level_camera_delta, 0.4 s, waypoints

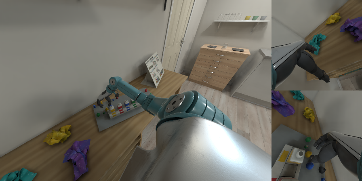R -231 519 481, 0 100 0, -99 0 -17, 34, tips 15 22 124, 23 71 125, 6 71 125. L -352 456 -90, 5 100 -3, 86 -6 -50, 96, tips 15 12 123, 21 -106 124, 4 -106 125. Base. Head -60 38. Camera 1370, 0 61 79, 100 0 0

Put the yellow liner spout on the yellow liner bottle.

R502547500t500500500i500500500m500500500 L500500500 B500500500
